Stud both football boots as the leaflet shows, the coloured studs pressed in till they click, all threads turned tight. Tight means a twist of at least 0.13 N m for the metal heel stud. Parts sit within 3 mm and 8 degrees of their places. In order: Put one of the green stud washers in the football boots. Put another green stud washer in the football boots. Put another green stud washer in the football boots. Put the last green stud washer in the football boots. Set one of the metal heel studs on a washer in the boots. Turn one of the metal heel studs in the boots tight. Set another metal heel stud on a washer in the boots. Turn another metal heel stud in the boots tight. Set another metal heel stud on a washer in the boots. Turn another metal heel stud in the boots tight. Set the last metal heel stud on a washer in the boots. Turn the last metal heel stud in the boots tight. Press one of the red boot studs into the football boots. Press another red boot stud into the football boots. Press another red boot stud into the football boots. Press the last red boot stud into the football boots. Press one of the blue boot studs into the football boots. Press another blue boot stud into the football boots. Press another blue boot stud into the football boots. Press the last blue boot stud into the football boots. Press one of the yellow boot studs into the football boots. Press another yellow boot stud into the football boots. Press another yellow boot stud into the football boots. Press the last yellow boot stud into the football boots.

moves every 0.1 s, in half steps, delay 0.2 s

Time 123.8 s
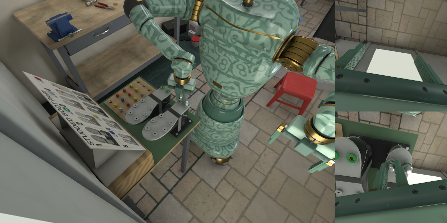C555 R512672388500600501591500458017e466592438 L586632304500600500569500428110e653596324

R500498500500562500500
R500498500500524500500
hold
hold
R500498500500498500510
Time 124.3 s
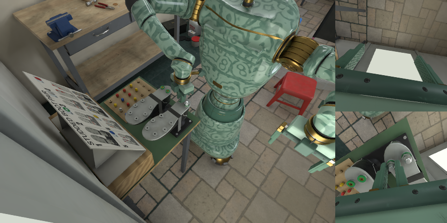C555 R512672388500600501552501415017e469585437 L586632304500600500569500428110e654596324

R500498500500498500509
R501498502500492500500
R501498502500456500500
R501498502500416500500
R500500500500396500500
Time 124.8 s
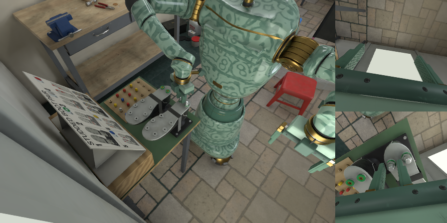C555 R512672388500600501558500418026e469585438 L586632304500600500569500428110e654596324

R500500500500392500500
R501498502500392500500
R501498502500394500500
R501498502500394500500
R500498500500394500500
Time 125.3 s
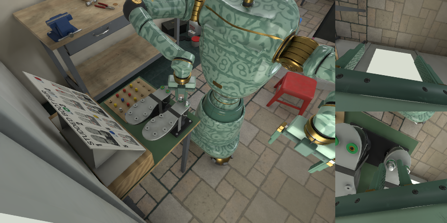C555 R512671388501600501600499501026e465595439 L586632304500600500569500428110e654596324

R500498500498392501500
R500498500498392501500e494542502
R501498502500392500500
R501498502500392500500
R500498500500392500500
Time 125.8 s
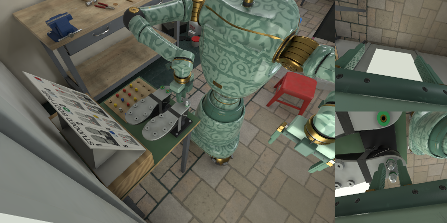C555 R512671388501600500553499585026e462604440 L586632304500600500569500428110e654596324

R500500500498392501500
R501502502498392501500
R501502502500392500500e501542502
R501500502501392502500
R501500502498392501500
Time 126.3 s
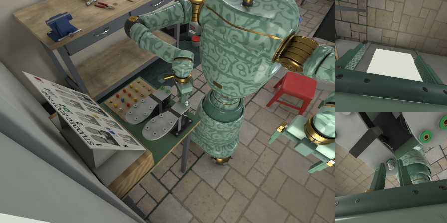C555 R512671388501600500456500590026e462614441 L586632304500600500569500428110e654596324

R500502500498392501500e506544501
R500502500500394500500
R500502500500394500500
R501502502500392500500
R501502502500392500500e512542499
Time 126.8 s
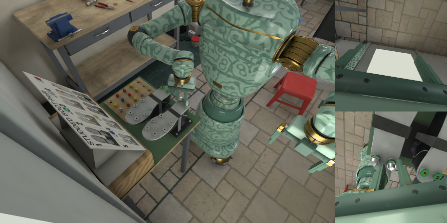C555 R512671388501600500401501511026e463625441 L586632304500600500569500428110e654596324

R501500502500392500500
R501500502500392500500
R501502502498400501500e514538499
R501502502498436501500
R500500500500476500500
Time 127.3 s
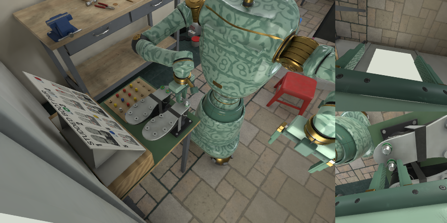C555 R512672388501600500437501422026e466635441 L586632304500600500569500428110e654596324

hold
R500500500500502500474
hold
hold
hold
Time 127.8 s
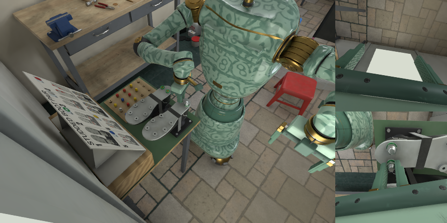C555 R512672388501600500453500412017e467639441 L586632304500600500569500428110e653596324

R501498502500506500500
R501498502500544500500
R501500502500586500500
R501500502500604500500e487464499
R501498502502608499500
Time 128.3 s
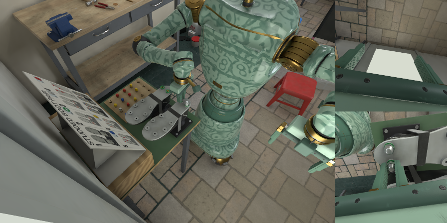C555 R512672388501600500435500424017e466637441 L586632304500600500569500428110e653596324

R501498502502610499500
R502500503500608500500e493462498
R502498503500608500500
R502498503502608499500
R502498503502608499500e496466498
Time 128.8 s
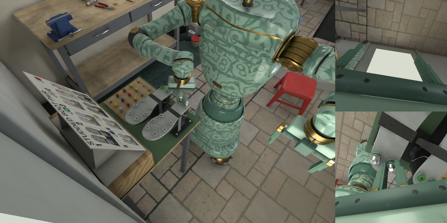C555 R512672388500600500401501515017e463627441 L586632304500600500569500428110e653596324

R502498503502608499500
R504498502502606499500
R504498502502608499500
R504498502500608500500
R504498502499608498500
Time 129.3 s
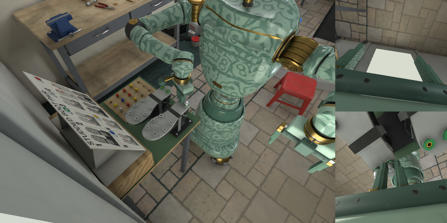C555 R512672388500600500460500592017e462617441 L586632304500600500569500428110e653596324

R503498500499608498500e502470499
R503498500500606497500
R503498500500608497500
R503498500500608500500
R503498500500606500500
